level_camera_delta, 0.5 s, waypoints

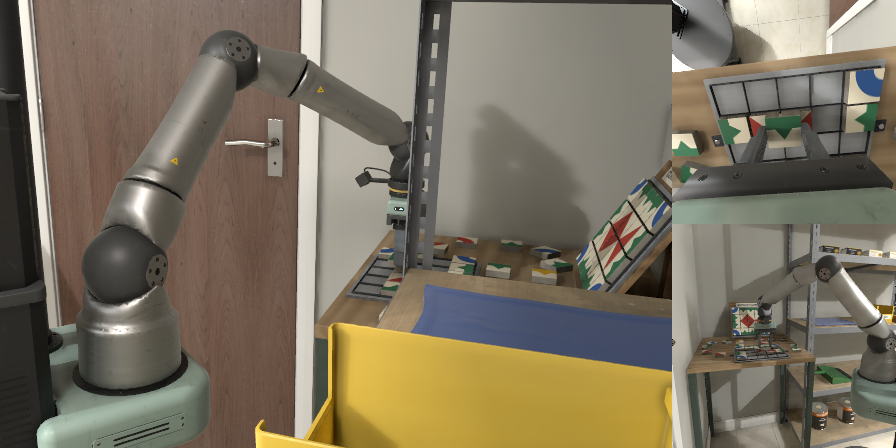R 143 393 1212, 1 100 0, 30 0 95, 47. Base. Camera 443, 1 27 96, 100 -3 0

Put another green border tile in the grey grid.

R462507533500498501490 B500500500
